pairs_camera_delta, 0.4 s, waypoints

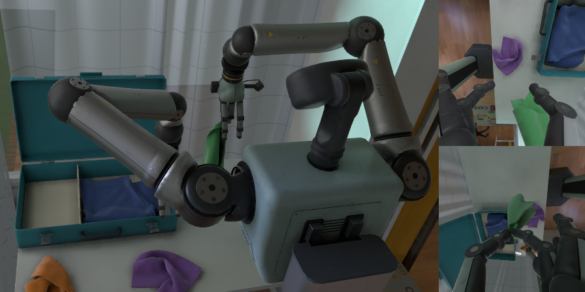R 17 -88 1390, -13 70 70, 24 71 -66, 1, tips 0 -11 144, 23 77 145, 0 8 145, -23 82 144. L -163 139 1383, -12 79 60, -23 -61 76, 60, tips 0 40 145, 23 -103 129, 0 -38 147, -23 -102 130. Base. Camera 1320, 13 -80 -59

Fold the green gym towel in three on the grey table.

R: position x=+0 y=+0 z=+0 grip=-1 thumb thumb_x=+0 thumb_y=+10 thumb_z=-5 index index_x=+0 index_y=+0 index_z=+0 middle middle_x=+0 middle_y=-16 middle_z=-8 ring ring_x=+0 ring_y=+0 ring_z=+0 | L: position x=+0 y=+0 z=+0 grip=+1 thumb thumb_x=+0 thumb_y=+0 thumb_z=+0 index index_x=+0 index_y=+0 index_z=+0 middle middle_x=+0 middle_y=+0 middle_z=+0 ring ring_x=+0 ring_y=-2 ring_z=-1 | base forward=+0 left=+0 turn_left=+0.0
